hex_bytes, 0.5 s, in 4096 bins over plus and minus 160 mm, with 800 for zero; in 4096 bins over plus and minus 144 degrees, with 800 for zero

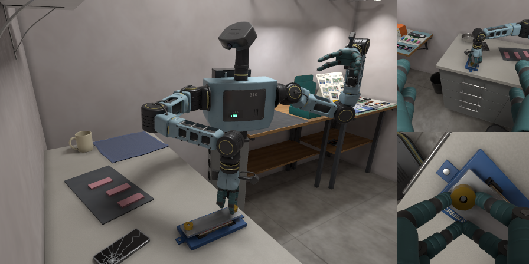R 93 520 704, 0 100 0, -30 0 -95, 19, tips 19 -17 130, 19 18 131, -19 5 126, -19 -6 126. L 529 110 1001, -68 30 -67, -71 -4 70, 112, tips 19 66 131, 19 -66 131, -19 -66 131, -19 66 131. Base. Camera 1440, 0 35 94, 100 1 0

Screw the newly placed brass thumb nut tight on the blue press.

880723801802800B84F618027D681A80083582780082B8128007D681D7FE7FD7FD800800800000800800800800800800800800800800800800800800800
